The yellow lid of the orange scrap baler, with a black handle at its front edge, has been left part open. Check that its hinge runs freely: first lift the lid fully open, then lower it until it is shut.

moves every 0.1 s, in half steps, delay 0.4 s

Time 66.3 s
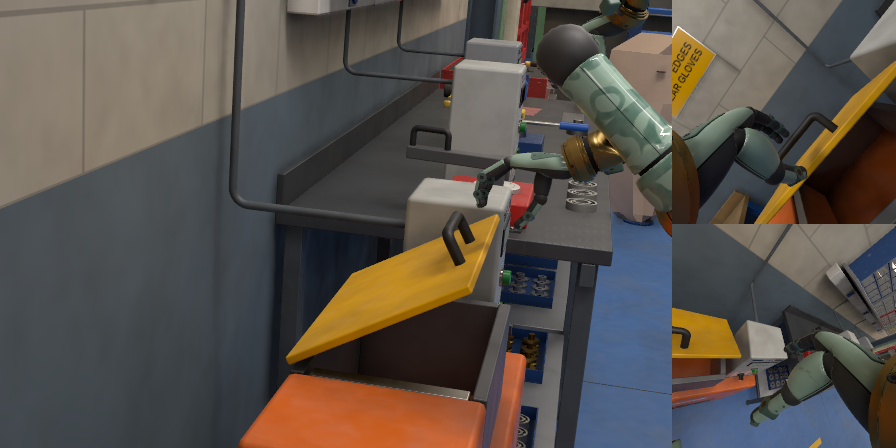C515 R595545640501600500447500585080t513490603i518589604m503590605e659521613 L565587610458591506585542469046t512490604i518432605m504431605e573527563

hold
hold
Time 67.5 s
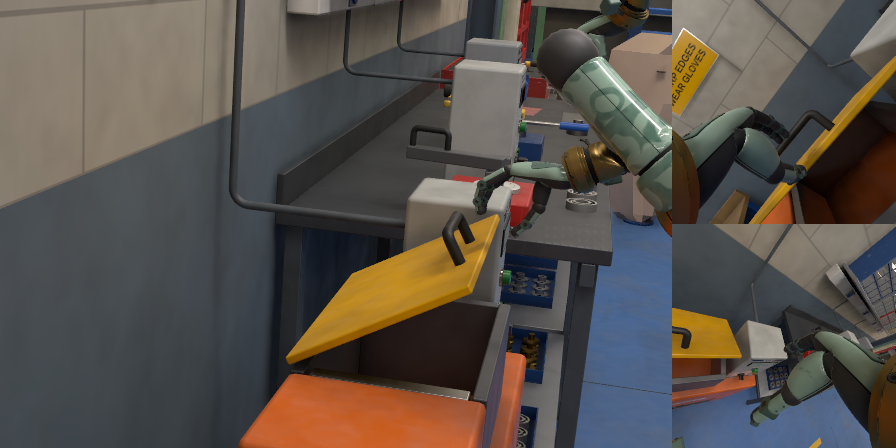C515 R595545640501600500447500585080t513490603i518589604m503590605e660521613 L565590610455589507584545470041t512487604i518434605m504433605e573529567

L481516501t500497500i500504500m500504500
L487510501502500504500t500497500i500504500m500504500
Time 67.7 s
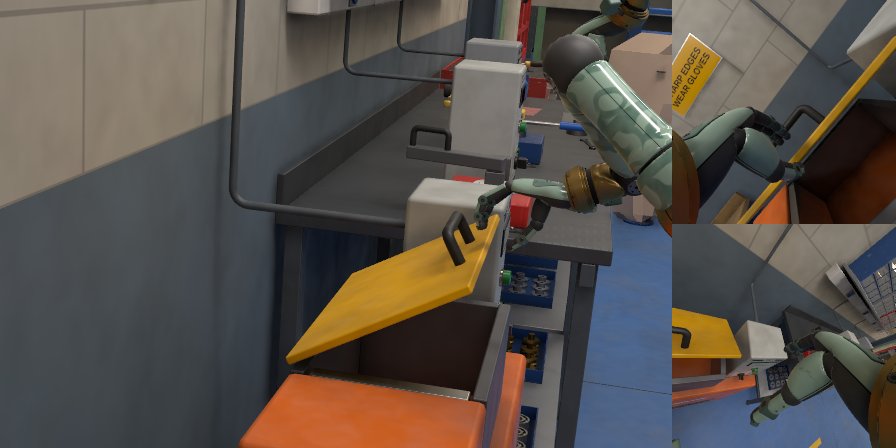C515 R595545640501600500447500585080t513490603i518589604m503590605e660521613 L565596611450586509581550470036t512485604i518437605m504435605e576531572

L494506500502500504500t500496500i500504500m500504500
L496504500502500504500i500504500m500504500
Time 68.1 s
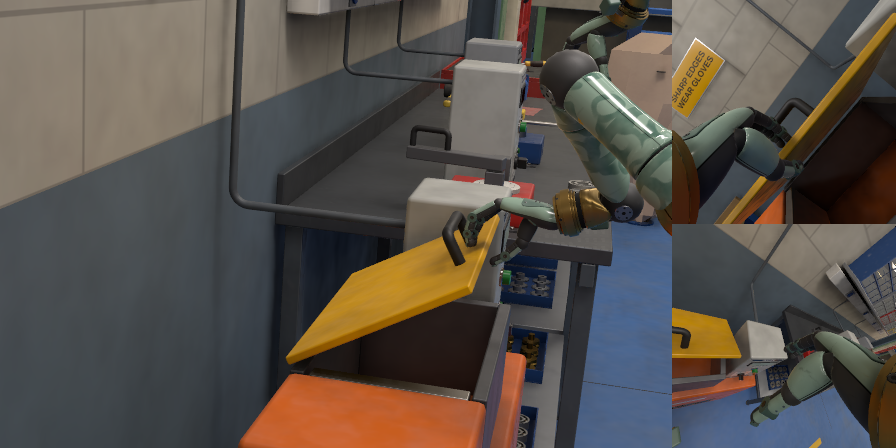C515 R595545640501600500447500585080t513490603i518589604m503590605e660521613 L560601612445583510578555471027t513481604i518442605m504440605e577536577

L496490500t500496500m500504500
L487478501502502499500t500496500m500504500
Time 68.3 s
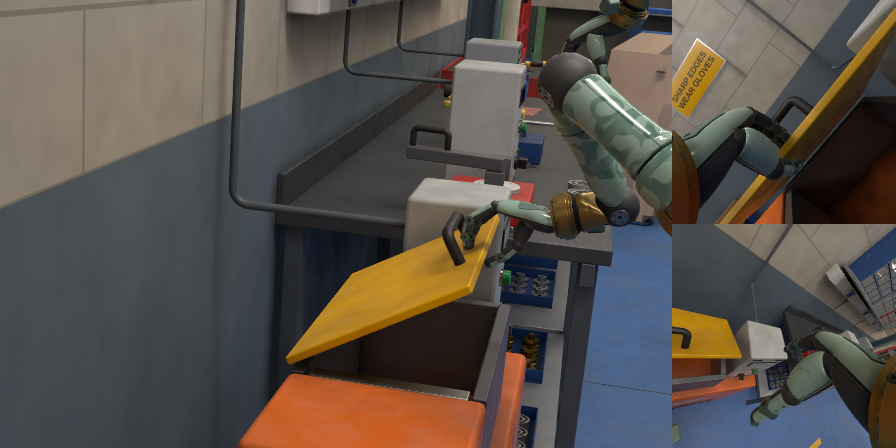C515 R594545640501600500447500585080t513490603i518589604m503590605e660521613 L559602612444582510577557471023t513479604i518444605m504443605e577537578

L479466502505504496500t500501500m500504500
L470452506507504495500m500504500
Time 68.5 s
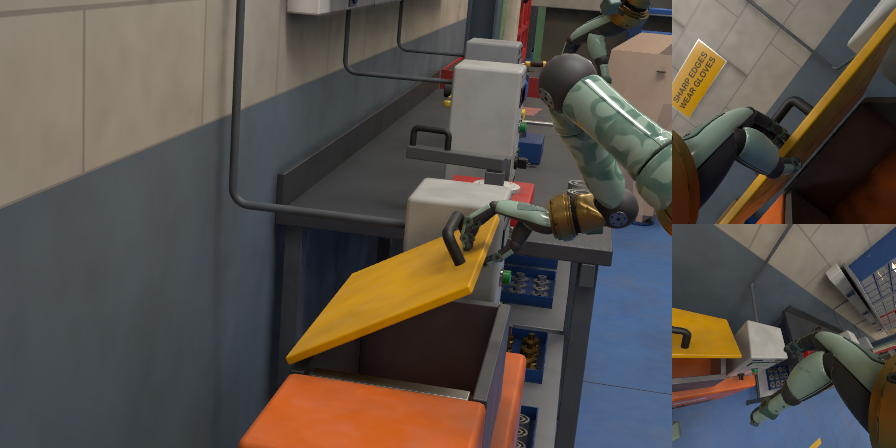C515 R595545640500600500447500585080t513490603i518589604m503590605e660521613 L559602612443582510577557471020t513477604i518444605m504445605e577537578

L456440508508504494500m500504500
L443432509510506494500t500492499m500504500
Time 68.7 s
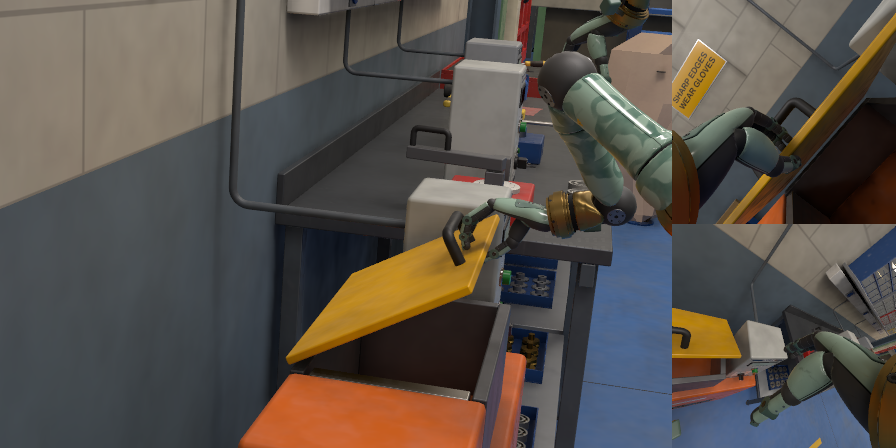C515 R595545640500600500447500585080t513490603i518589604m503590605e660521613 L558601612444582511577557471019t513477605i518443605m504447605e576536577

L431432511510508494500t500493499m500504500
L421436513510508492500t499493499m500504500
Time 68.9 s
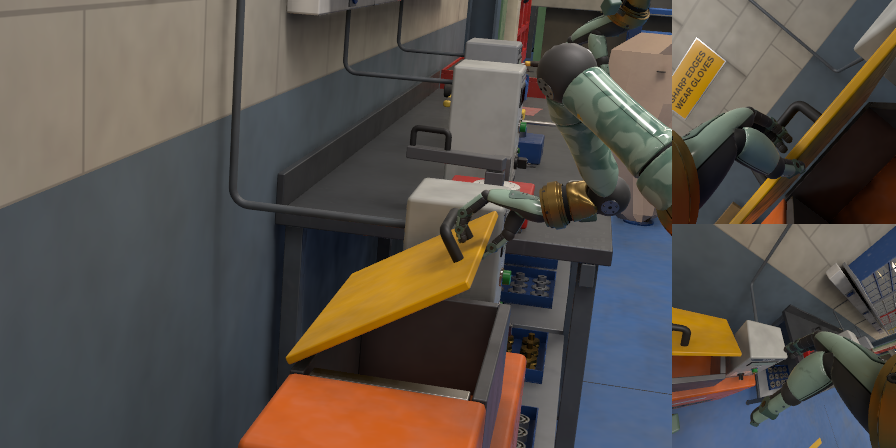C515 R595545640500600500447500585080t513490603i518589604m503590605e660521613 L555597613445583513578556471026t513485606i518443605m504450605e575534574

L411444515511506491500t499493499m500505500
L406452518512506493500t499485498i500504499m500500499
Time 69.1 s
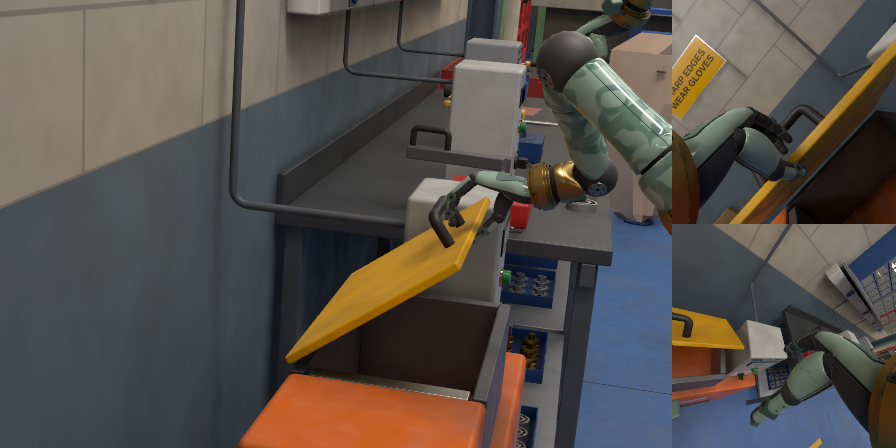C515 R595545640500600500447500585080t513490603i518589604m503590605e660521613 L550591614448584517579555471028t513488605i518443605m504452605e573530567

L401460517512506493500t500475497i500509498m500502498
L399468518512506493500t501465493i499514496m500503497
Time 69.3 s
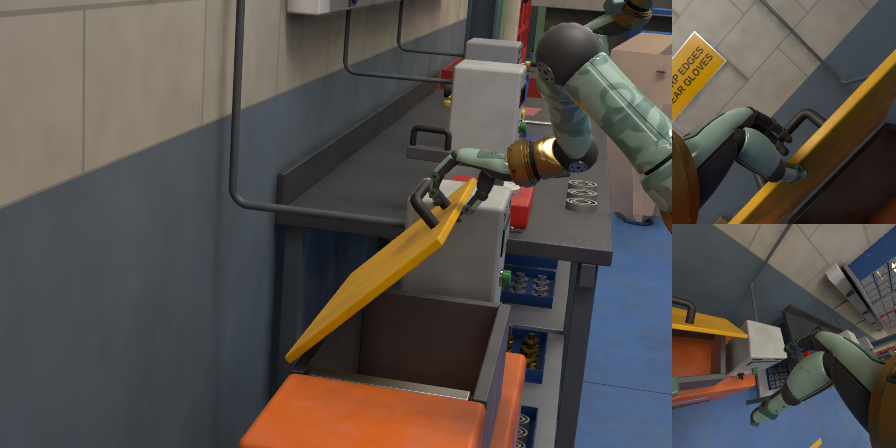C515 R596545640500600500447500585080t513490603i518589604m503590605e659521613 L544584616451585521579553470030t514491605i518443605m504454605e570527558

L397476519510508494500t502466492i499512496m500504497
L399484518510506494500t502472492i500509497m500505498
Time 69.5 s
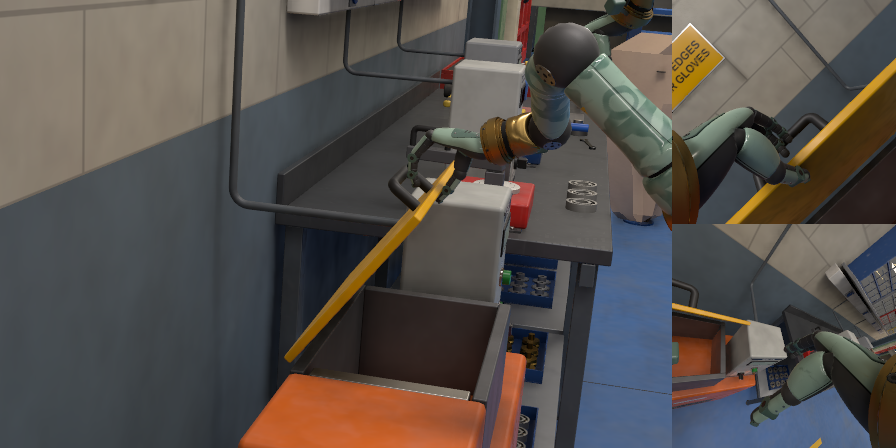C515 R596545640500600500447500585080t513490603i518589604m503590605e659522613 L535578618455586526581551471032t513495605i518443605m504457605e568527551

L409492516510504494500m500507497
L422500515511504495500t501481494i500507498m501509497
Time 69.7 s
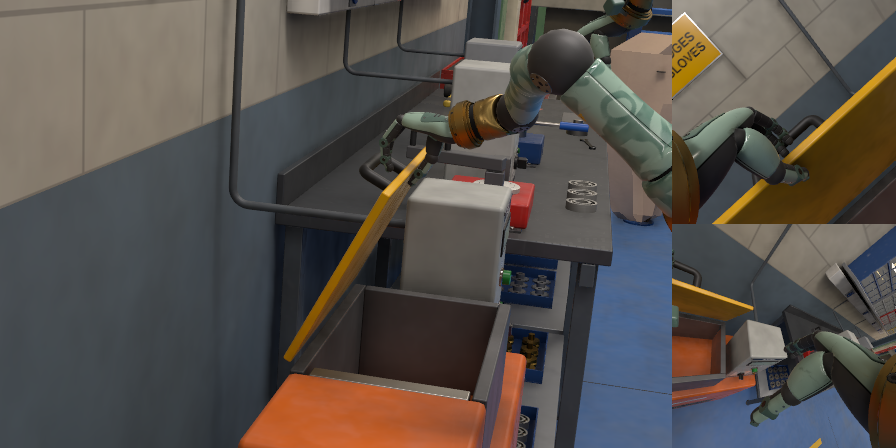C515 R596545640500600500447500585080t513490603i518589604m503590605e659522613 L525574620459586530582549471023t514489605i518448604m504457604e565528548

L436504512509504496500t500482494i499508496
L446506512506504498500i499510496m502510495
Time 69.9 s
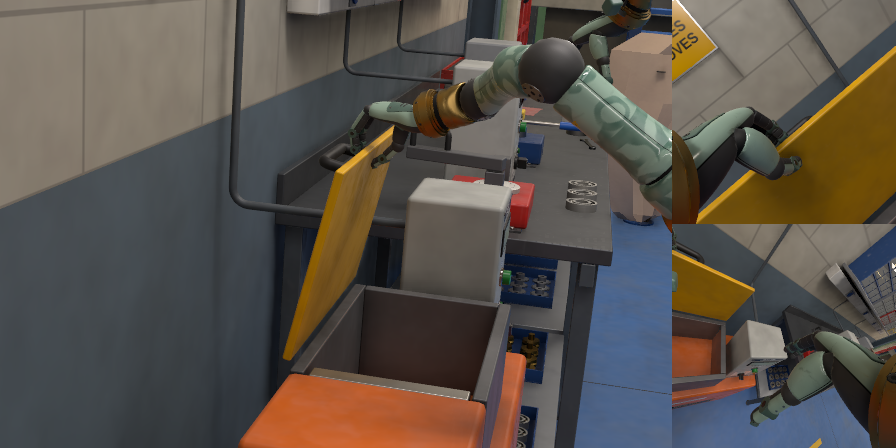C515 R595545640500600500447500585080t513490603i518589604m503590605e659522613 L514571623463586534583548470008t514477603i517455602m503457603e564531548

L458508509504502500500
L468508507
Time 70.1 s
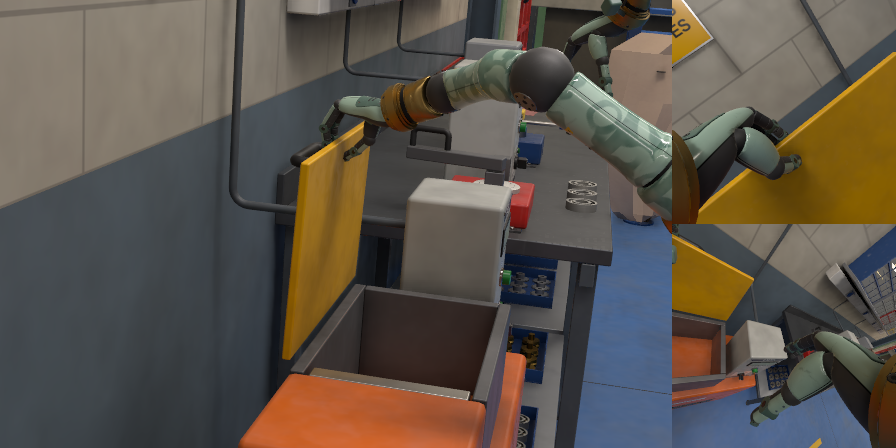C515 R595545640500600500447500585080t513490603i518589604m503590605e659522613 L505571625466586538584546470008t514475603i518453603m502457604e562534550

L477506507
L483506507
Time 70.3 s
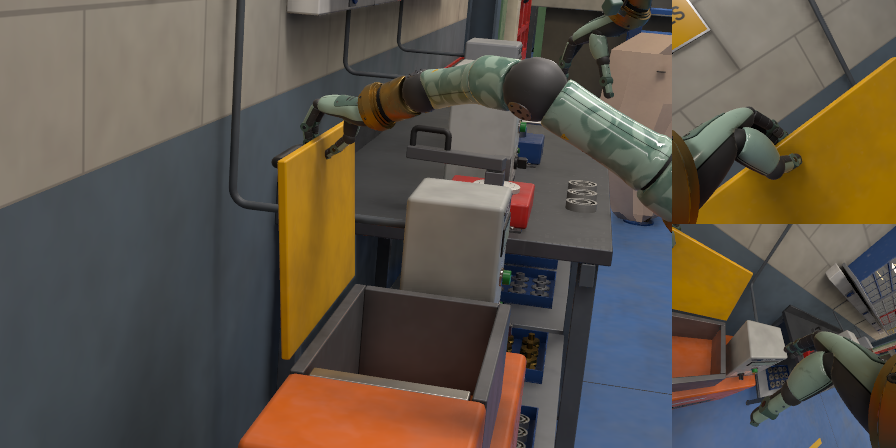C515 R595545640500600500447500585080t513490603i518589604m503590605e659522613 L499571626469586541584545470008t515475603i517452604m505457605e561537553

hold
hold
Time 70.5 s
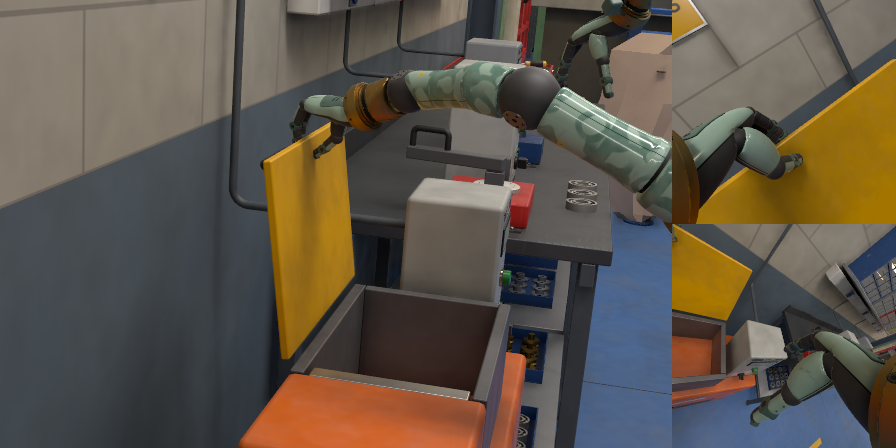C515 R595545640500600500447500585080t513490603i518589604m503590605e659522613 L495571626470585542584545470009t516476603i518452604m507457605e560540556

hold
L509508501t498490498i500504498m498505497
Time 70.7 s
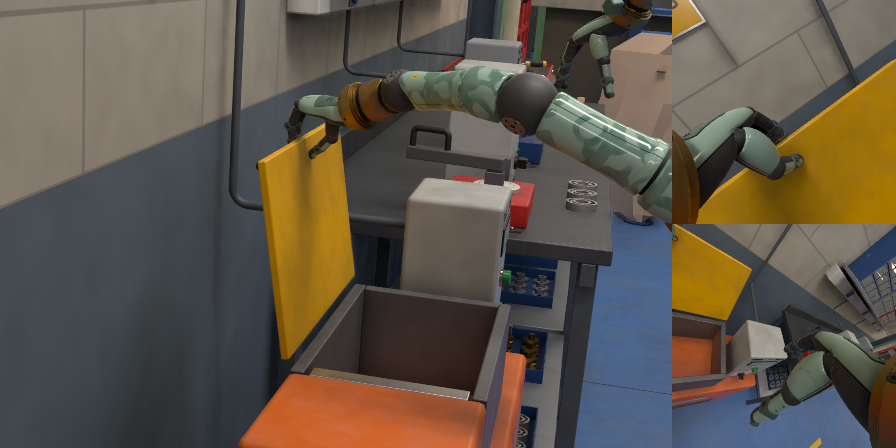C515 R596545640500600500447500585080t513490603i518589604m503590605e659522613 L494571627470586542584545470009t517477603i518453604m507458605e560542557

L534508494499498503500t500499500i500499500m500499500
L564506486495498504500t500504500i500501499m500500499e508462462
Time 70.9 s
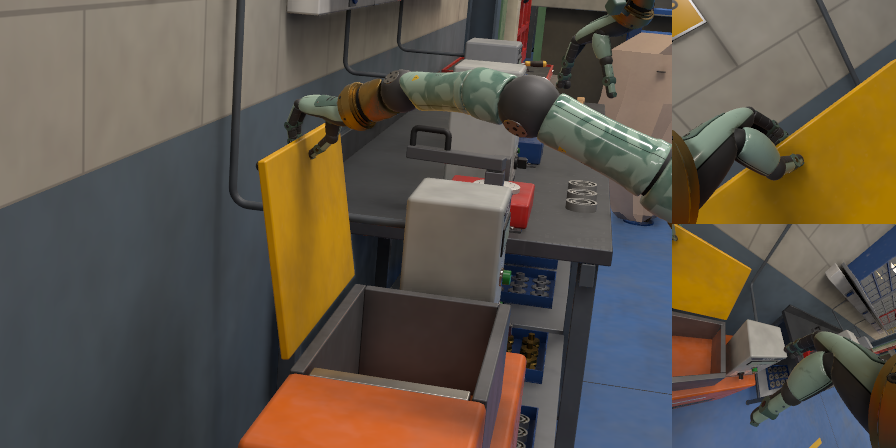C515 R596545640500600500447500585080t513490603i518589604m503590605e659522613 L494571627470586542584545470009t516477603i517453604m507458605e560543558

L591498479492496506500t500507501i500501499m501500499e509464459
R525494492 L614488476490494508500t500507500i500500499m501499498
